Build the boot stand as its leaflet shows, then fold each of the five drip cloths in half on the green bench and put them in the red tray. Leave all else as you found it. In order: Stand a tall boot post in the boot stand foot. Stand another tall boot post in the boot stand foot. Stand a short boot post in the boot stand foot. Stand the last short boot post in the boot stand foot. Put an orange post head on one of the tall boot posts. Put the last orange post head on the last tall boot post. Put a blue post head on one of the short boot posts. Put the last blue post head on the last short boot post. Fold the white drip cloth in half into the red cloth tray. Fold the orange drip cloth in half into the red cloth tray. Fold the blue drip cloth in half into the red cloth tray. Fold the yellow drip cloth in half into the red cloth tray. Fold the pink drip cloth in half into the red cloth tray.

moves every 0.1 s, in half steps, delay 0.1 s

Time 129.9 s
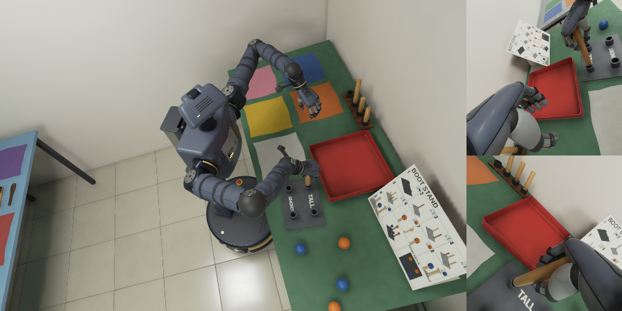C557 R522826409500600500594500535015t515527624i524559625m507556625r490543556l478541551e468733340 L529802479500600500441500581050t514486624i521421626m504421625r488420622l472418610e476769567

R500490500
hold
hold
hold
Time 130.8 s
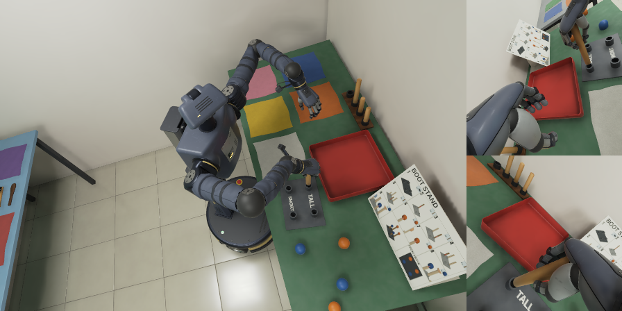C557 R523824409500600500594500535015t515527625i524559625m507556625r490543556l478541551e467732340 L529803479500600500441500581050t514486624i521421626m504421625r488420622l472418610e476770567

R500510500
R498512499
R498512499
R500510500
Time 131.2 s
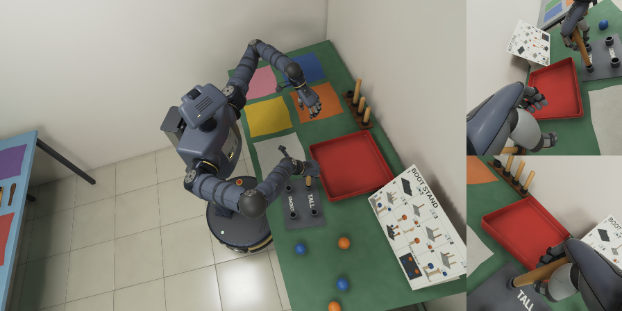C557 R523827409500600500594500535015t515527624i524559625m507556625r490543556l478541551e468734340 L529803479500600500441500581050t514486624i521421626m504421625r488420622l472418610e476770567

R500510500
R499510502
R500510500
R500510500
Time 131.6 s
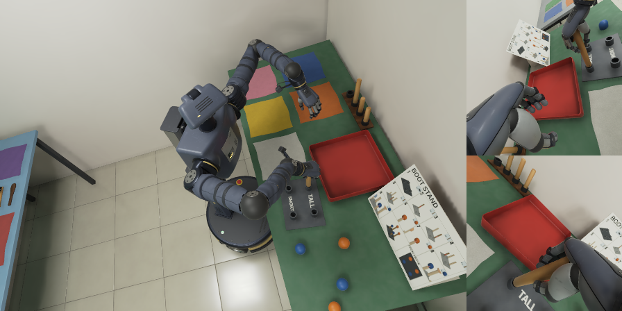C557 R523829409500600500594500535015t515527625i524559625m507556625r490543556l478541551e469736340 L529803479500600500441500581050t514486624i521421626m504421625r488420622l472418610e476770567

R500510500
R500508500
R500508500
R500510500
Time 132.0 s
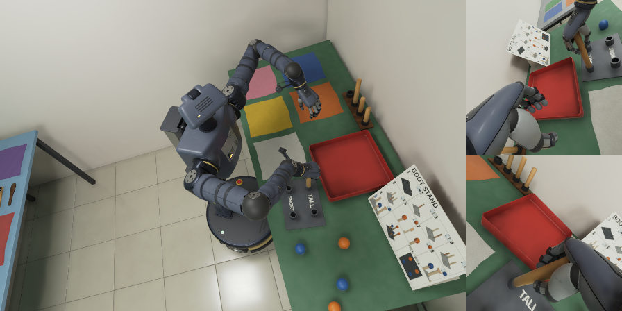C557 R523831409500600500594500535015t515527624i524559625m507556625r490543556l478541551e470738339 L529803479500600500441500581050t514486624i521421626m504421625r488420622l472418610e476770567

R500512500
R500512500
R498512499e505504504
R498510499
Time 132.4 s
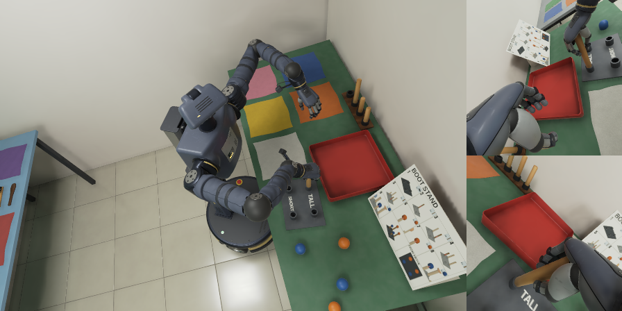C557 R523834409500600500594500535015t515527625i524559625m507556625r490543556l478541551e471740339 L529803479500600500441500581050t514486624i521421626m504421625r488420622l472418610e476770567

R499510502
R499510502
R500510500
R500512500
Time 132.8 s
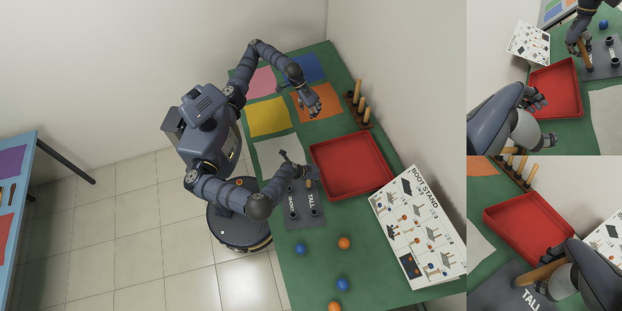C557 R523836409500600500594500535015t515527625i524559625m507556625r490543556l478541551e472742340 L529803479500600500441500581050t514486624i521421626m504421625r488420622l472418610e476770567

R500512500
R500510500
R500510500
R498512499
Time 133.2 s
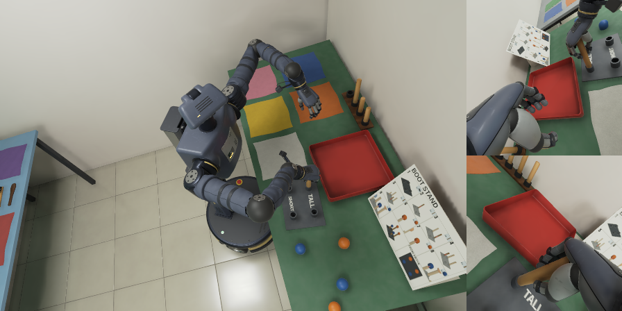C557 R523839409500600500594500535015t515527625i524559625m507556625r490543556l478541551e473744339 L529803479500600500441500581050t514486624i521421626m504421625r488420622l472418610e476770567

R498514499
R500500500
hold
R500500500
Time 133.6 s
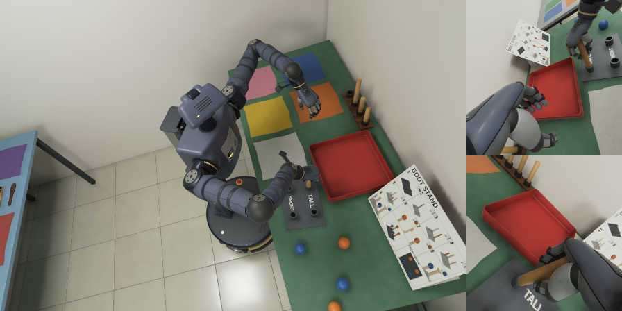C557 R523839409500600500594500535015t515527625i524559625m507556624r490543556l478541551e473745339 L529802479500600500441500581050t514486624i521421626m504421625r488420622l472418610e476770567

hold
hold
hold
R500504500
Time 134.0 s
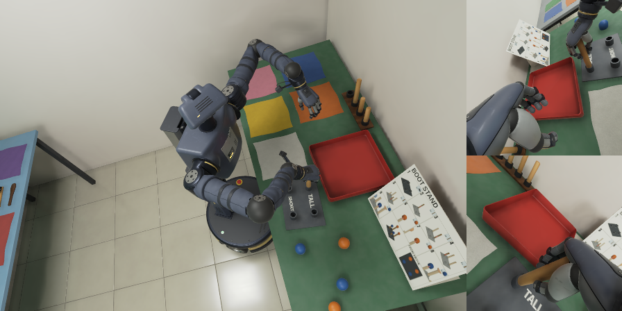C557 R523839409500600500594500535015t515527625i524559625m507556624r490543556l478541551e473745339 L529802479500600500441500581050t514486624i521421626m504421625r488420622l472418610e476770567

R500510500
R498514499
R498518499
R499522497
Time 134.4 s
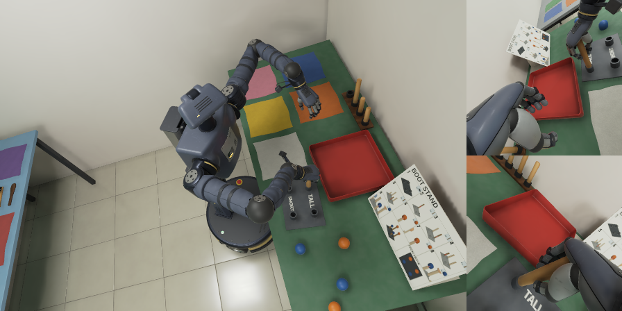C557 R523839409500600500594500535015t515527625i524558625m507556624r490543556l478541551e473745339 L529802479500600500441500581050t514486624i521421626m504421625r488420622l472418610e476770567

R499526497
R499528497
hold
hold
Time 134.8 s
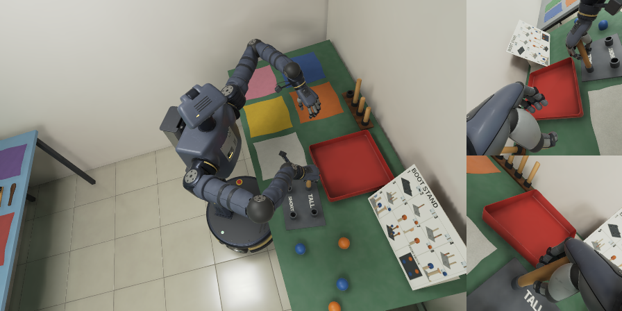C557 R523839409501600500594499535015t515526625i524558625m507555624r490543556l478541551e474746339 L528802480501600500441500581050t514486624i521421626m504421625r488420622l472418610e476770567

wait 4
R498524495
R498518495
R499512497
R499506497
R499502497
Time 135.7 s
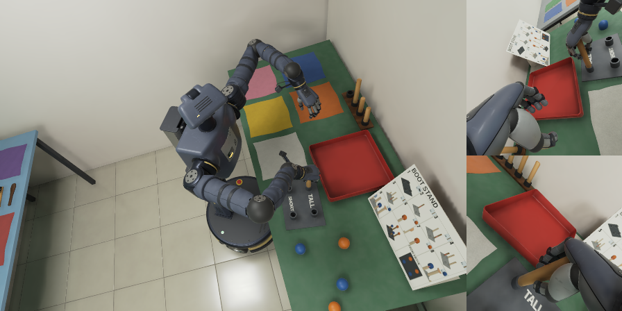C557 R523839409500600500594500535015t515526625i524558625m507555624r490543556l478541551e473745339 L529802479500600500441500581050t514486624i521421626m504421625r488420622l472418610e476770567

R499500497
R498498499
R498496499
R500494500
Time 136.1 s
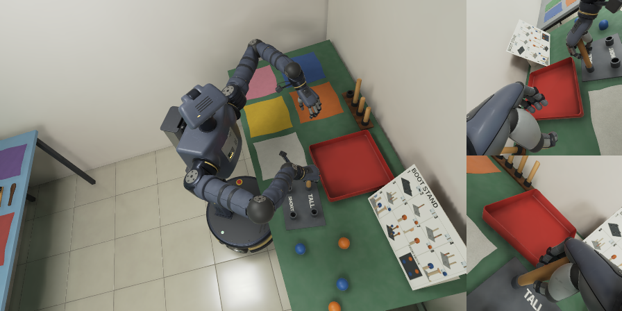C557 R523839409500600500594500535015t515527624i524558625m507556624r490543556l478541551e473745339 L529802479500600500441500581050t514486624i521421626m504421625r488420622l472418610e476770567

R500494500
R500494500
hold
hold
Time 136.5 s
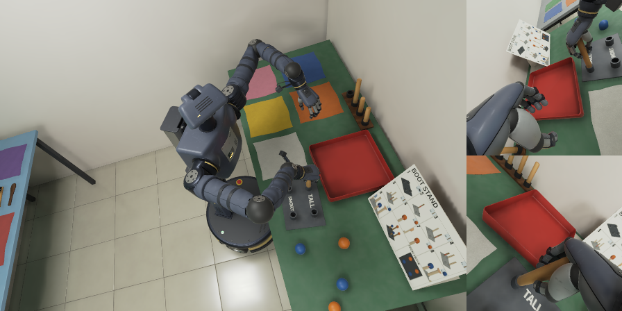C557 R523838409500600500594500535015t515527624i524558625m507556624r490543556l478541551e473744339 L529802479500600500441500581050t514486624i521421626m504421625r488420622l472418610e476770567

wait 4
R500508500
R500514500e506508502
R500512500500504500500e506508502
R498508499500510500500e506512502
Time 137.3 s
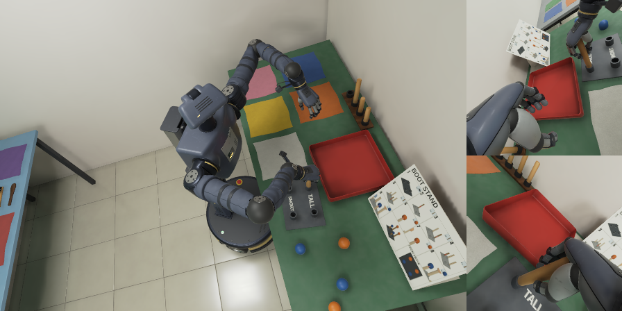C557 R523839409500600500594500535015t515527624i524558625m507556624r490543556l478541551e473745339 L529802479500600500441500581050t514486624i521421626m504421625r488420622l472418610e476770567

R498508499500514500500e506514502
R498508499500518500500e507512505
R498508499500522500500e509514505
R498508499500524500500e510512508
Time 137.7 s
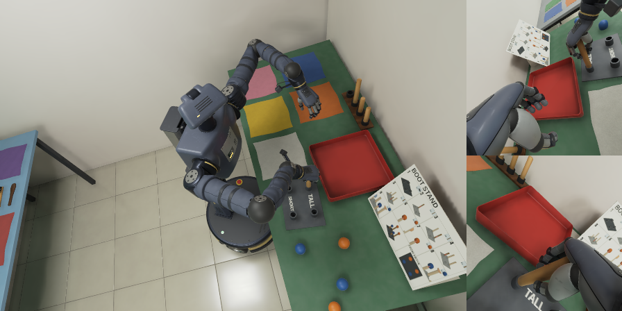C557 R523839409500600500597500526015t514527624i524558625m507556624r490543556l478541551e474746339 L529803479500600500441500581050t514486624i521421626m504421625r488420622l472418610e476770567

R499508497502524501500e510508512
R499508497502524501500e510508512
R498508499500524500500e512512513
R498508499499524502500
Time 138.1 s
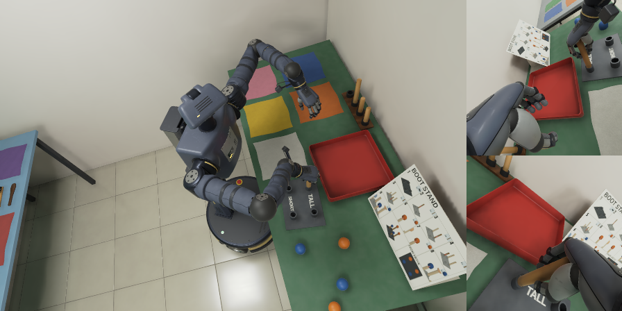C557 R523839409501600500600499509015t513527624i524558625m507556624r490543556l478541551e476747341 L529802479500600500441500581050t514486624i521421626m504421625r488420622l472418610e476770567

R498508499499524502500
R498508499500524500500
R498508499500524500500
R498508499502524501500e511524506
